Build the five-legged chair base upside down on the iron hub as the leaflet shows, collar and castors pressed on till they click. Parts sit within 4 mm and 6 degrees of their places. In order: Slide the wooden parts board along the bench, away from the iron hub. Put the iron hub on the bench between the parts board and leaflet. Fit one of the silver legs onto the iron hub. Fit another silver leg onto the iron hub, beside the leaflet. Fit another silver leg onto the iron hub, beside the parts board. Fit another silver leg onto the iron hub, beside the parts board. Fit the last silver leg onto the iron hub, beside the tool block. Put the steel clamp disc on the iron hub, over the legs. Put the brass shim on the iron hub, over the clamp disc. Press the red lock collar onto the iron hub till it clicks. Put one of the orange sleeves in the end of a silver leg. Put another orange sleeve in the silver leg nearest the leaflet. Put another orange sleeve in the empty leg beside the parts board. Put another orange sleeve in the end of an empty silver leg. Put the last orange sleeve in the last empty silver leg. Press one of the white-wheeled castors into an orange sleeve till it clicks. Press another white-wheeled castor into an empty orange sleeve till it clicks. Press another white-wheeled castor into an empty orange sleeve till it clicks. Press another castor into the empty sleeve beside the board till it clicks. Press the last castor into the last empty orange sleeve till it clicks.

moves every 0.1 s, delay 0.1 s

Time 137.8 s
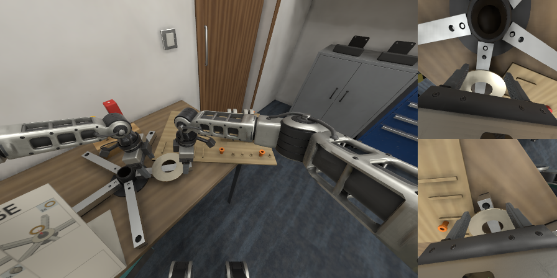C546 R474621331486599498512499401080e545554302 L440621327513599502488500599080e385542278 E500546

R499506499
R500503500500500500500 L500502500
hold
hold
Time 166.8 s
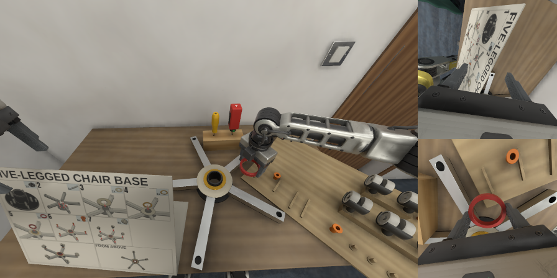C546 R530613321500600500556500417076e593551292 L408559287500600500488500599084e368529233 E500546

R444499487
R454499489
R465499491
R477499495
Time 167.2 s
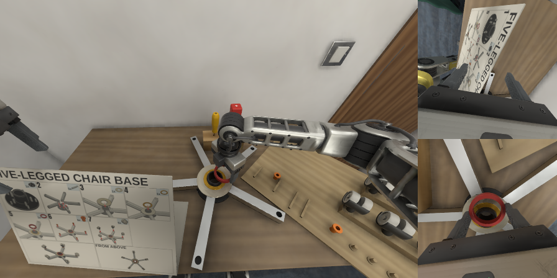C546 R508613316500600500556500417076e577554299 L408559287500600500488500599084e368529233 E500546

R486500497
R494500499
R498500499
hold
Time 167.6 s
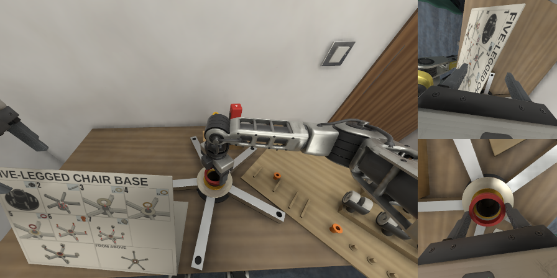C546 R503613315500600500556500417076e574555300 L408559287500600500488500599084e368529233 E500546

hold
hold
R500505500
R500511499
R500513499
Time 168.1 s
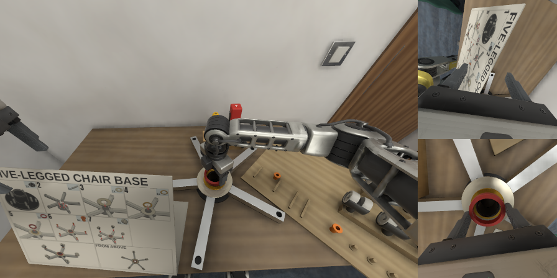C546 R503615315500600500556500417076e573556299 L408559287500600500488500599084e368529233 E500546

R500511499e498501500
R500506500
R500501500501500500500
hold
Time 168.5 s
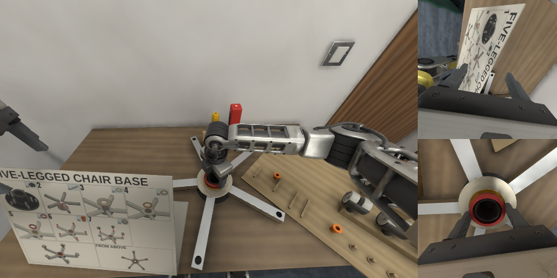C546 R503618314500600501556501417076e573556299 L408559287500600500488500599084e368529233 E500546

R500500500
hold
R500502500
R500504500
R500507500
